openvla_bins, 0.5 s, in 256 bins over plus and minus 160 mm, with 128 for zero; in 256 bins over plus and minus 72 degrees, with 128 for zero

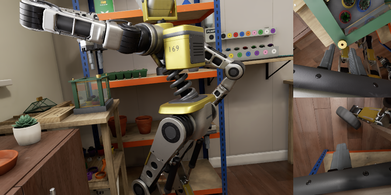R 352 284 1147, 10 99 2, -98 10 -19, 0. L -231 -145 923, 10 98 17, 70 -19 69, 32. Base. Camera 1033, -10 -98 -17

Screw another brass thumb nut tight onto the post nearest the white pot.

128 128 128 128 128 128 1 128 128 128 128 128 128 74 118 128 116
